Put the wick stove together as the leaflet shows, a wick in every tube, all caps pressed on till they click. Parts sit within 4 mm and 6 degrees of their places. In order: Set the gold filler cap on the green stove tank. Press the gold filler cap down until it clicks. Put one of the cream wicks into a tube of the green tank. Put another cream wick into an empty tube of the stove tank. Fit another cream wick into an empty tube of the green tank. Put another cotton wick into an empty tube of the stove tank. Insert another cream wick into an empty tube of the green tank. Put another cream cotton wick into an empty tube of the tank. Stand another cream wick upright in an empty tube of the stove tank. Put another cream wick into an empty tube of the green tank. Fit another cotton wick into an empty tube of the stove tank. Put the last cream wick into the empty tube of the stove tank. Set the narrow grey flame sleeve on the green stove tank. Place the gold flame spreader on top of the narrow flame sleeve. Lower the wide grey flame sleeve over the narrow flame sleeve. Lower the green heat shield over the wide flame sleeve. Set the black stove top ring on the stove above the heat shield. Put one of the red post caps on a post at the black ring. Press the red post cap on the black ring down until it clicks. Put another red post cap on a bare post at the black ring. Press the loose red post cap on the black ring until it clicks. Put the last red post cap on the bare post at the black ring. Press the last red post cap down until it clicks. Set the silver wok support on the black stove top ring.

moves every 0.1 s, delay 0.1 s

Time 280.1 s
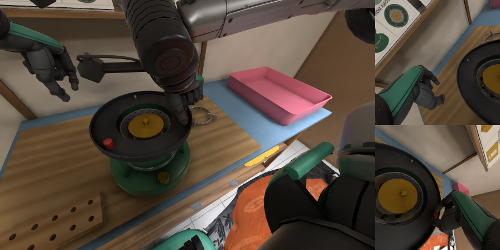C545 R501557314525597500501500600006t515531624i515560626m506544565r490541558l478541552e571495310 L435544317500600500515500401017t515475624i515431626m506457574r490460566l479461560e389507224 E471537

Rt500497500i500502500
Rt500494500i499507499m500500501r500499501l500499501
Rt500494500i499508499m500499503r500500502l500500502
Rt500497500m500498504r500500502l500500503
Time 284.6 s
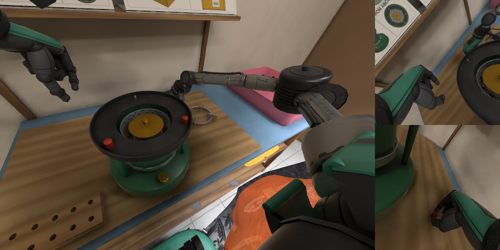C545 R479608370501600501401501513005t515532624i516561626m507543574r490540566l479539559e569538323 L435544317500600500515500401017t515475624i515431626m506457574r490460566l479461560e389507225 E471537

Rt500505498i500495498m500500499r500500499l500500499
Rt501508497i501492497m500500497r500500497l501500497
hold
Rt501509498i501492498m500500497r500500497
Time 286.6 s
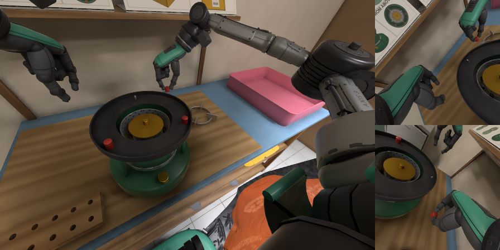C545 R483559356501600501404501472004t515533624i516559626m507545563r490543556l478542550e573523321 L435544317500600500515500401017t515475624i515431626m506457574r490460566l479461560e389507224 E471537

R468468466499488500500e475483504
R465474467499489500500e472488505
R466489469500490500500e474492504
R470507473500491500500e478499504
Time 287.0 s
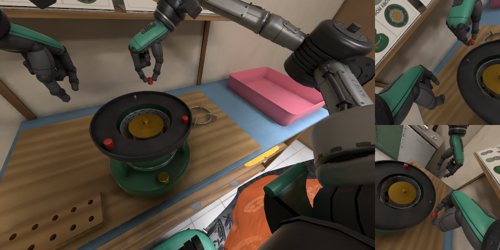C545 R470547342501600501410501457004t515533624i516559626m507545563r490543556l478542550e563517322 L435544317500600500515500401017t515475624i515431626m506457574r490460566l479461560e389507225 E471537

R481518484e488504503
R492520495499497500500e496507502
R500513501
R501507501
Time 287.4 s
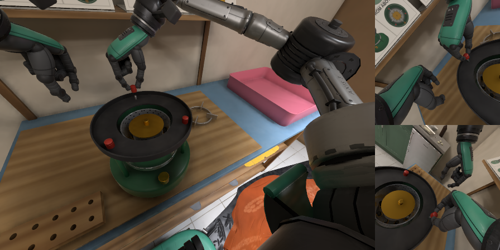C545 R463552336502600501413502451004t515533624i516559626m507545563r490543556l478542550e560519323 L435544317500600500515500401017t515475624i515431626m506457574r490460566l479461560e389507225 E471537

R501501501500500501500
hold
hold
hold
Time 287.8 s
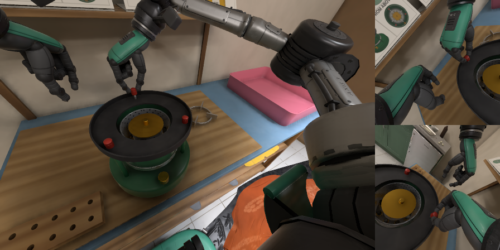C545 R463553336501600501413501450004t515533624i516559626m507545563r490543556l478542550e560519323 L435544317500600500515500401017t515475624i515431626m506457574r490460566l479461560e389507224 E471537

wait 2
R500502502
R500504503
R500507503
R500508502t500507498i502491497
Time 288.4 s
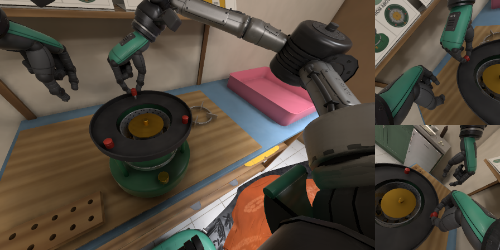C545 R463554336501600501413501450004t515533624i516559626m507545563r490543556l478542550e560520323 L435544317500600500515500401017t515475624i515431626m506457574r490460566l479461560e389507224 E471537

R501508501
R501506501
R501505501
hold
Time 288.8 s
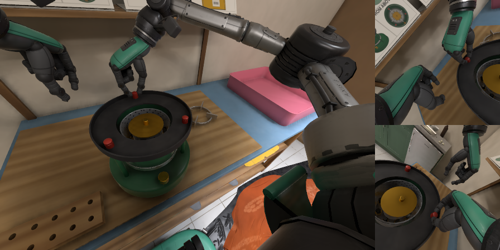C545 R463557336501600501413501450004t515532624i517559625m507545563r490543556l478542550e560521324 L435544317500600500515500401017t515475624i515431626m506457574r490460566l479461560e389507224 E471537

hold
hold
Rt500504499i500496499
Rt500501500i500499500
Rt500499500i500501500
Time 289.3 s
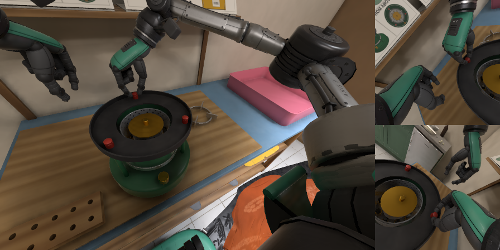C545 R463557336501600501413501450005t515532624i516559626m507545563r490543556l478542550e561521324 L435544317500600500515500401017t515475624i515431626m506457574r490460566l479461560e389507224 E471537

Rt500498500i500502500
Rt500498500i500502500
Rt500497500i500503500
Rt500494500i499507500m500498503r500498504l501498503
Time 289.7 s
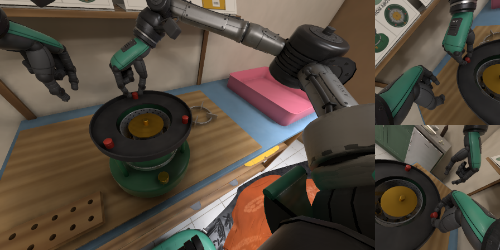C545 R463557336501600501413501450009t514529624i516562626m507545563r490543556l478542550e561521324 L435544317500600500515500401017t515475624i515431626m506457574r490460566l479461560e389507224 E471537

Rt500496500i499507500m500497505l500499503
Rm499499509r500498507l501498506
Rt501499500r500500504l500499503
Rm500500503r500500504
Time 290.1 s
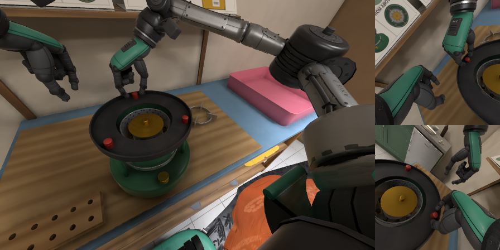C545 R463557336501600501413501450015t514525624i515569626m506543571r490541562l478540556e561521324 L435544317500600500515500401017t515475624i515431626m506457574r490460566l479461560e389507224 E471537

Rm500500502l500500502
R501497501500501500500m500500502r500500502
R501490501500502499500r500500502
R505486502500505499500l500500502
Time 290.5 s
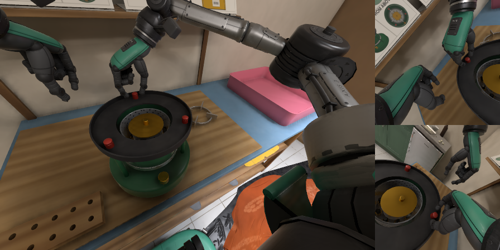C545 R463556336501600501413501452016t515525624i515569626m506543573r490541565l478540558e561520323 L435544317500600500515500401017t515475624i515431626m506457574r490460566l479461560e389507224 E471537

R510489504501509498500m500501501r500499501
R514495506501510498500l501500501
R512502505500507498500
R509507505500504499500
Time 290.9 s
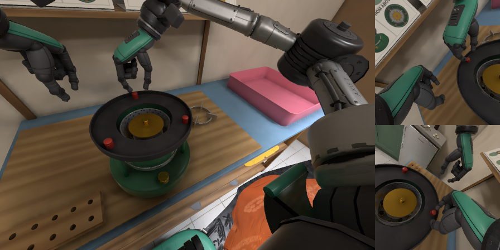C545 R467553338504600502408504462016t515525624i515569626m506543574r490540566l479540559e565519322 L435544317500600500515500401017t515475624i515431626m506457574r490460566l479461560e389507225 E471537

R505511503500502499500e505500499
R503513503e504500499
R503517503i500497499
R504519504
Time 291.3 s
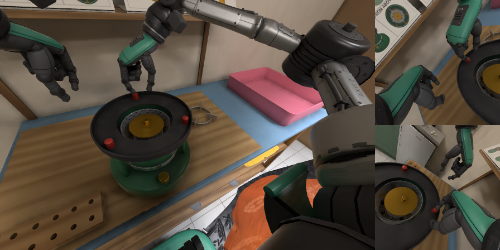C544 R468555338503600502407503464018t515525624i515572626m506544574r490540566l479540559e567519323 L435544318500600500515500401017t515475624i515431626m506457574r490460566l479461560e389507225 E471537

R504519505i500495499
hold
Ri501494500
Ri501493501
hold
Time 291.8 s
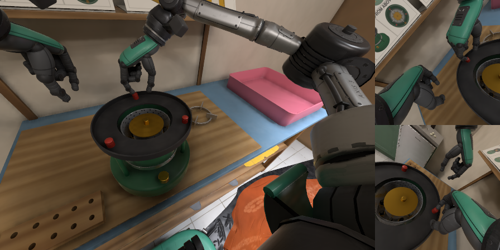C544 R468555338501600502407501463018t515525624i514572625m506544574r490540566l479540559e567520323 L435544318500600500515500401017t515475624i515431626m506457574r490460566l479461560e389507225 E471537

Ri501492501
hold
R505517506i502492499
R506518507i502492499
R507518507i502491499
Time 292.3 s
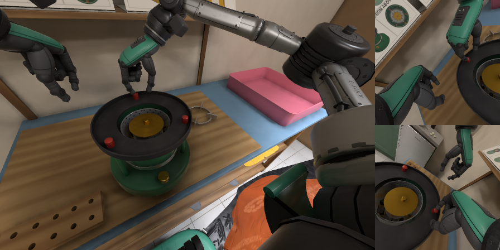C544 R468555338501600502407501463018t515525624i515571626m506544574r490540566l479540559e567520323 L435544318500600500515500401017t515475624i515431626m506457574r490460566l479461560e389507225 E471537

R508517507i501490499
Ri501489498
R507518506i502487498
Ri502485497
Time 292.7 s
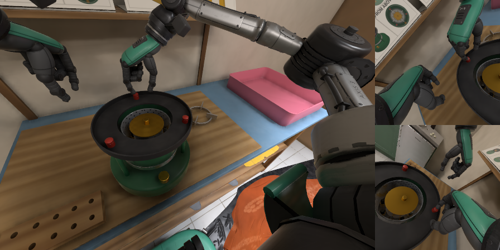C544 R469555339501600501407501463019t515525624i514574626m506544574r490540566l479540559e568520323 L435544318500600500515500401017t515475624i515431626m506457574r490460566l479461560e389507225 E471537

Ri502484497
Ri502483497
Ri502482497
Ri503481496
R505514506i503480496
R503507504i503479496
R501501503i503478495
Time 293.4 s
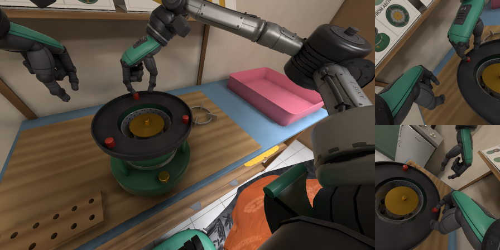C545 R469555339501600501407501463019t515525624i515573626m506544574r490540566l479540559e568520323 L435544317500600500515500401017t515475624i515431626m506457574r490460566l479461560e389507225 E471537

R501495502
R499493501500498498500i503480495
R493494498500496500500i501495498
R488499496500493501500i498512503
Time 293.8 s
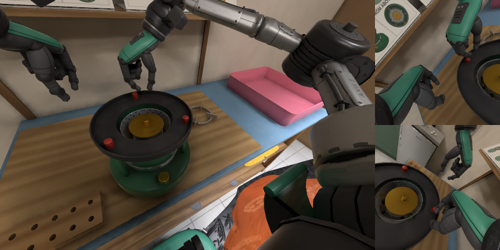C545 R468552338504600501408504462008t515525624i518552621m506544574r490540566l479540559e564518322 L435544317500600500515500401017t515475624i515431626m506457574r490460566l479461560e389507224 E471537

R487507496499491502500i498515504
R491512498499491502500i498512503
R497515500499494502500
R501512501e499502501
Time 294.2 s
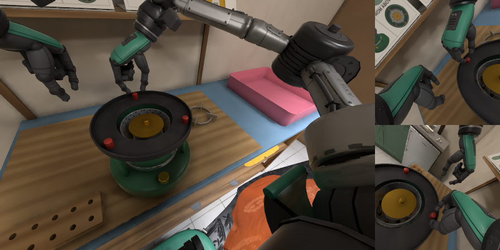C545 R464555336501600501412501452016t515525624i515567625m506544574r490540566l479540559e561521324 L435544317500600500515500401017t515475624i515431626m506457574r490460566l479461560e389507224 E471537

R502508501
hold
R500502501
hold
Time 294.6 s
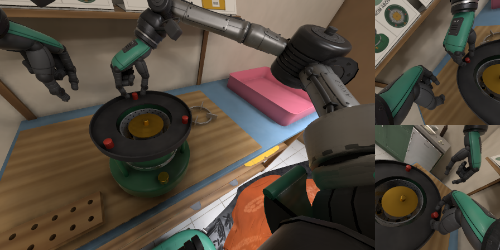C545 R464557336500600500413501451016t515525624i515568625m506544574r490540566l479540559e561521323 L435544317500600500515500401017t515475624i515431626m506457574r490460566l479461560e389507225 E471537

hold
hold
Rt500504500i500497500
Rt500506500i500495500
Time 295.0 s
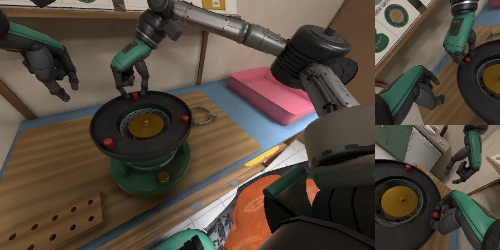C545 R464558336501600500413501451015t515525624i515568625m506544574r490540566l479540559e561521323 L435544317500600500515500401017t515475624i515431626m506457574r490460566l479461560e389507224 E471537

Ri500495500
Rt500505500i500495500
Rt500504500i501495500
Rt500504500i501494500
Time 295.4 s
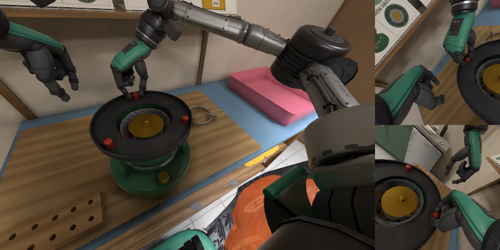C545 R464558336501600500413501451006t515532624i516562626m506544574r490540566l479540559e561521323 L435544317500600500515500401017t515475624i515431626m506457574r490460566l479461560e389507224 E471537

Rt500504500i501494500
Rt500503499i500496499
Rt500507498i500493497m500500498r500500498l500500499
Rt501509497i501492496m500500497r500500497l500500497
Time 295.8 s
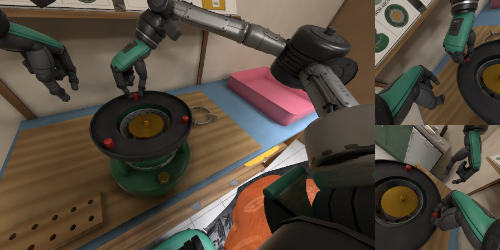C545 R463558336501600500413501451004t515533625i516560626m506544574r490540565l479540559e561521323 L435544317500600500515500401017t515475624i515431626m506457574r490460566l479461560e389507225 E471537

Rt501510497i502490497m500500497
R501499501500499500500m500500497r500500497l501500498
Rm500500497r500500497l501501498
R500498501m500500497l500501498
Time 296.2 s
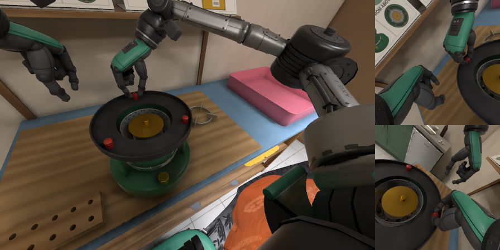C545 R464558336501600500413501450003t515534624i516560626m506544570r491540562l479540556e561521323 L435544317500600500515500401017t515475624i515431626m506457574r490460566l479461560e389507224 E471537

Ri501490497m500500497r499500497l500500498
Rm500500497l500500498
Rm500500497r500501497l500500498
hold
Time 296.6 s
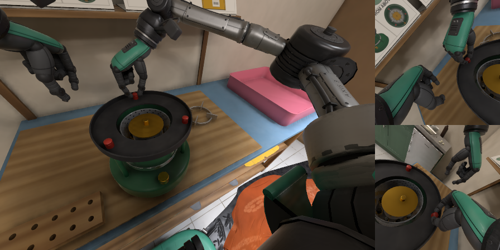C545 R463557336501600500413501450003t516533624i516559626m506544566r490540559l479540553e561521323 L435544317500600500515500401017t515475624i515431626m506457574r490460566l479461560e389507224 E471537

Rm500500497r500501498l500501498
hold
Rt500505499i500495499m500500499l500500499
Rt499500500i500499500m500500502r500500501l500499501
R501495501t500499500i500501500m500500502
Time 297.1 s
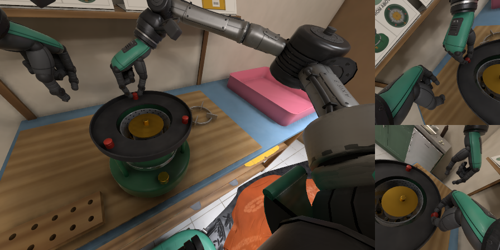C545 R463557336501600500413501450004t515533625i516560626m507544564r490541557l478541551e561521323 L435544317500600500515500401017t515475624i515431626m506457574r490460566l479461560e389507224 E471537

R501488501t500499500i500501500
R501483501t500498500i500502500
R500480501t500496500i499505500m500500502r500500502l501500502
R500484501t500493500i499508499m500501503r500499504l500500503
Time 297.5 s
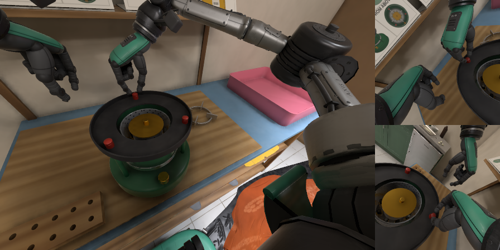C545 R464552336501600501413501450007t515531625i516562626m507544566r490541558l478540552e560519323 L435544317500600500515500401017t515475624i515431626m506457574r490460566l479461560e389507224 E471537

Rm500501504l500499503
R501499501t500497500m500501504r500498503l500500502
Ri500501500m500500502r500500502l500500502
Rm499500502r500500502
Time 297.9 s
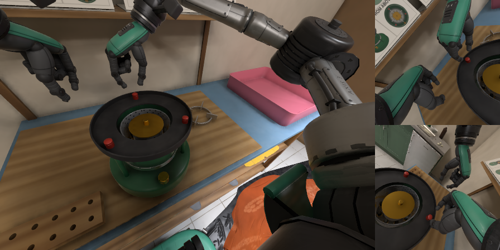C545 R463549336501600500413501450017t515525625i515569625m507545571r490540563l478540556e560518323 L435544317500600500515500401017t515475624i515431626m506457574r490460566l479461560e389507224 E471537

Rm500499503r500500502l501500502
Rt500493501i500510500m500500505r500500503l501499501
Rt498473500i500528497m499511526r499502517l501498505
Rt499456494i500544491m496545542r496524543l499504529
Rt500449483i505548483m497576532r494564546l494538547
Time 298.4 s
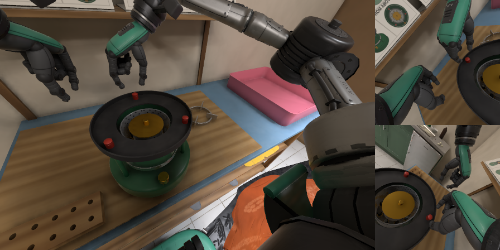C545 R463549336501600501413501450043t514509626i515587625m505548589r490539575l479538561e560518323 L435544317500600500515500401017t515475624i515431626m506457574r490460566l479461560e389507224 E471537

Ri503532485m499574509r495588521l491581525
Rt500481487i505517489r499568498l492578499
Rt501492492m501517493r503533489
Rr503509494l500512490
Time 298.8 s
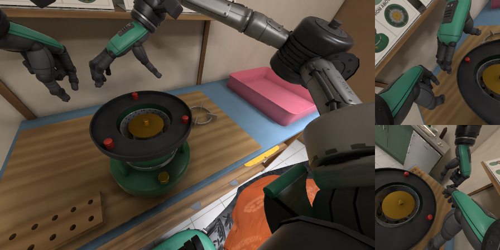C545 R463549336501600500413501450096t514465609i520628608m504628609r485626608l470616593e560518323 L435544317500600500515500401017t515475624i515431626m506457574r490460566l479461560e389507224 E471537

R502499502l499506493
R506495505
R513492510
R526497519e514500498
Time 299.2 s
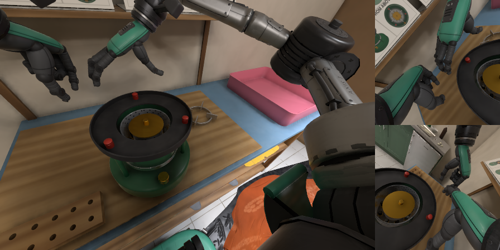C545 R465548337501600500413501450096t516463606i521629607m504630608r487631604l469625584e561518323 L435544317500600500515500401017t515475624i515431626m506457574r490460566l479461560e389507224 E471537

R540506528e524505496
R548512534e526509496
R550515535e524510496
R549515535e523509494
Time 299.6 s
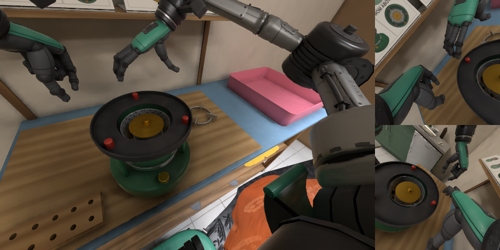C545 R480550348500600500413500450096t516463606i521630607m504630608r488631604l469625583e570521321 L435544317500600500515500401017t515475624i515431626m506457574r490460566l479461560e389507225 E471537

R549516535
R548518534
R547523533
R544529531
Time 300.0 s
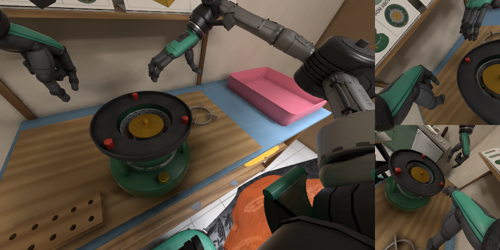C545 R499556361500600500413500450096t516463606i521630607m504630608r488631604l469625583e578525320 L435544317500600500515500401017t515475624i515431626m506457574r490460566l479461560e389507225 E471537

R541535529e508510498
R535542526500500500500e506512498
R530548523e502513501
R524553518e501516500
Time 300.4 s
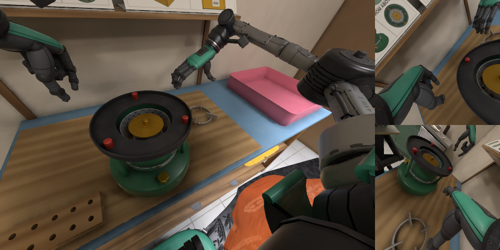C545 R514571371500600500413500450096t516463606i521630607m504630608r488631604l469625583e580530319 L435544317500600500515500401017t515475624i515431626m506457574r490460566l479461560e389507224 E471537

R519557513500501500500e500517501
R512557509
R507555506
R503542503
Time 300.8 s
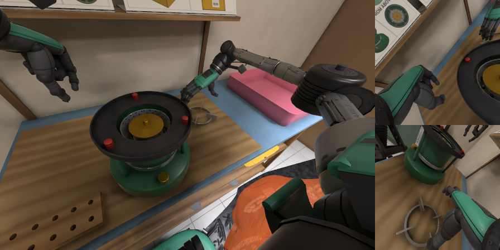C545 R521593376500600499413499451096t516463606i521630607m504630608r488631604l469625583e579538319 L435544317500600500515500401017t515475624i515431626m506457574r490460566l479461560e389507225 E471537

R502529502
R501515501
R500507501
hold
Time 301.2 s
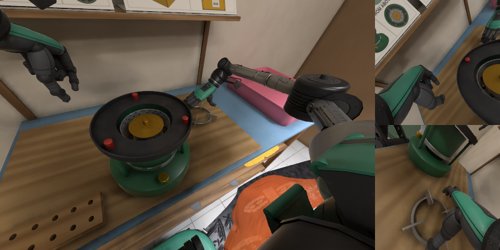C545 R522604376500600499413499451096t516463606i521630607m504630608r488631604l469625583e578541320 L435544317500600500515500401017t515475624i515431626m506457574r490460566l479461560e389507224 E471537

R500501501
hold
hold
R501511500499500500500
R502520500
